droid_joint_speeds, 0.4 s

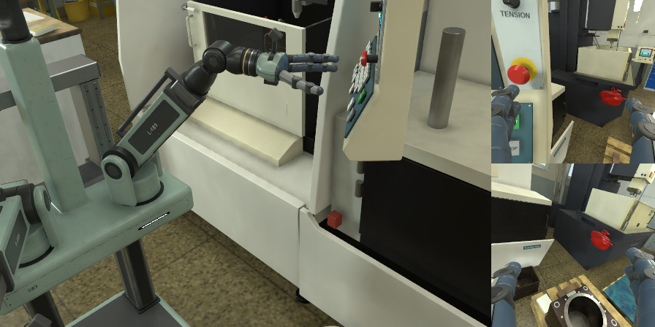R joints 25 100 85 76 -77 -6, 657 -199 1090, 64 74 -20, 76 -57 32, 126, tips 0 -75 146, 12 74 147, -12 74 147. L joints 27 135 17 0 -51 90, 539 422 1338, 88 45 -11, 46 -89 0, 126, tips 0 75 145, 12 -74 147, -12 -74 147. Torso joints 544. Camera 1135 -311 1731, -64 54 -54, 67 74 -6

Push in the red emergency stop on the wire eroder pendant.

[0.00, 0.00, 0.000, 0.00, 0.00, 0.00, 0.00, 0.000, 0.000, 0.000, 0.000, 0.000, 0.000, 0.000, 0.000, 0.000, 0.00, 0.01, 0.000, -0.09, 0.02, 0.06, 0.00, 0.000, 0.000, 0.000, 0.000, 0.000, 0.000, 0.000, 0.000, 0.000, 0.000]
